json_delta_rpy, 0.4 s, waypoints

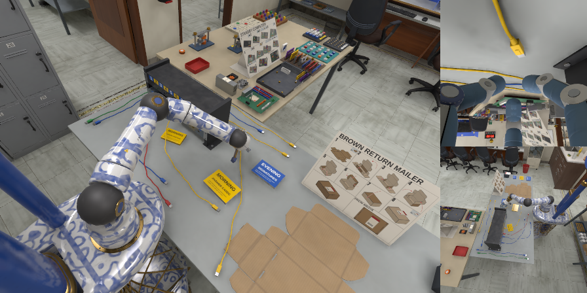R 707 -6 85, 59 24 -77, 2 95 31, 22, tips 0 -19 146, 16 10 147, -16 9 147. Base. Camera 36 -385 944, 51 39 -77, 68 -73 8

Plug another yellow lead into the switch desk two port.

{"arm": {"position": {"x": 24.1, "y": 16.2, "z": -52.0}, "rotation": {"roll": 0.4, "pitch": -0.3, "yaw": 20.9}, "thumb": {"thumb_x": 0.0, "thumb_y": 0.2, "thumb_z": -0.2}, "index": {"index_x": -0.1, "index_y": 0.0, "index_z": 0.0}, "middle": {"middle_x": 0.3, "middle_y": -0.3, "middle_z": -0.7}}}
